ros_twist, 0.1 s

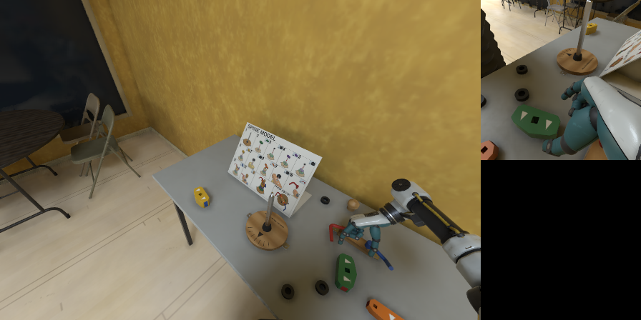R 288 -480 100, -41 34 -85, 64 77 0, 52, tips 15 1 124, 15 93 126, 6 43 74, -10 40 66, -21 39 60. Base. Camera 82 -28 722, 76 -19 -62, -24 -97 0

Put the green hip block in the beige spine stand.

twist: {linear: {x: -0.046, y: 0.063, z: -0.119}, angular: {x: 0.00, y: 0.00, z: 0.00}}
gripper: {position: 0.050}
thumb: {thumb_x: 0.000, thumb_y: 0.033, thumb_z: 0.000}
index: {index_x: 0.000, index_y: -0.012, index_z: 0.000}
middle: {middle_x: 0.000, middle_y: 0.000, middle_z: 0.000}
ring: {ring_x: 0.000, ring_y: 0.000, ring_z: 0.000}
little: {little_x: 0.000, little_y: 0.000, little_z: 0.000}
cmd_vel: {linear: {x: 0.000, y: 0.000}, angular: {z: 0.00}}
